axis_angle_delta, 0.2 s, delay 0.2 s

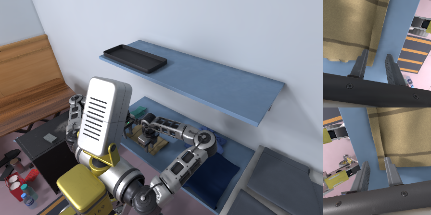R 311 29 47, 0 8 -100, 100 -1 -1, 30. L 314 203 34, 0 -3 -100, -100 2 0, 34. Base. Camera -152 -477 873, 59 51 -63, 64 -76 -3

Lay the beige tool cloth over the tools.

right position: -0.9 -3.6 2.3; rotation: -0.42 -0.03 0.91 2.0; gripper: 3.0
left position: 0.4 -0.5 2.0; gripper: 5.3
base: 0.0 0.0 0.0
